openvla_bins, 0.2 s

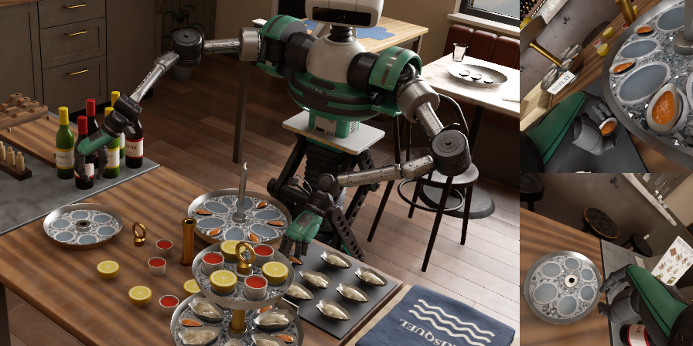R -474 8 1877, -9 88 47, -92 11 -38, 16, tips 15 31 124, 24 62 125, 7 62 125, -10 40 66, -21 39 60. L 89 230 1815, -9 88 46, 63 -31 71, 34, tips 15 -22 124, 24 -71 125, 6 -71 125, -9 -40 66, -21 -39 59. Base. Camera 1061, 9 -88 -46

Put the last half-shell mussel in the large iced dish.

128 128 128 128 128 128 43 128 128 128 128 128 128 128 128 128 128 128 128 128 128 128 128 128 128 128 128 128 75 128 125 128 128 132 128 128 132 128 128 128 128 128 128 128 128 128 128
